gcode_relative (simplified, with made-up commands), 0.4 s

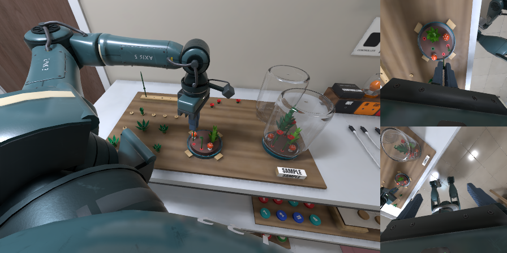R 408 -85 1274, 0 0 -100, 0 -100 0, 110. L 346 319 946, 0 0 -100, -94 -35 0, 6. Base. Head 47 44. Camera 86 60 1296, 49 52 -70, 73 -69 0

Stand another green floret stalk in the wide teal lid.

T2 G91 G1 X0.3 Y-1.4 Z-7.6 A0.0 B0.0 C0.0 S7.2
